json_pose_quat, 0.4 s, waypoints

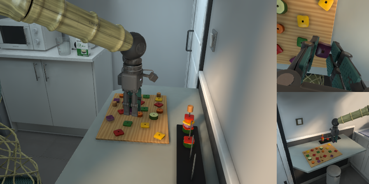R 768 -392 130, -1 1 -100, -47 -88 -1, 28. Camera 637 -1072 525, 20 88 -43, 98 -22 1
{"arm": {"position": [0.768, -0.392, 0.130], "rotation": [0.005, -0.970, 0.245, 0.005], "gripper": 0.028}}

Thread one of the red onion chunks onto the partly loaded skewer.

{"arm": {"position": [0.901, -0.464, 0.148], "rotation": [0.001, -0.979, 0.204, 0.003], "gripper": 0.026}}
